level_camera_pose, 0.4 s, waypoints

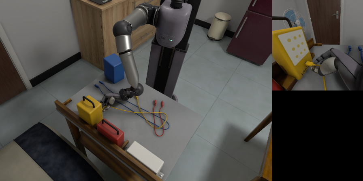R -118 753 560, -49 50 -71, -82 0 57, 1, tips 12 29 104, 13 49 105, 5 37 62, -9 34 55. Base. Camera 788, 5 73 68, 100 -7 0
R470688390451550429418500557001t500500500i500500500m500500500r500500500 B500500500

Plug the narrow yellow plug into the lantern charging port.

R470688390451550429418500557000t501507498i501493498m500500497r500500497
